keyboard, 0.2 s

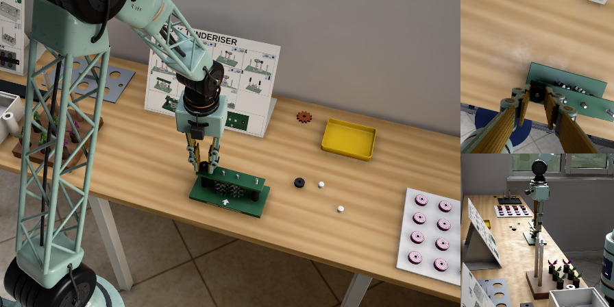R -63 1146 907, 0 100 0, 98 0 -19, 28. Base. Camera 1265, 1 77 64, 100 -1 0

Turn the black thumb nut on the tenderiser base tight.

> e7 x28
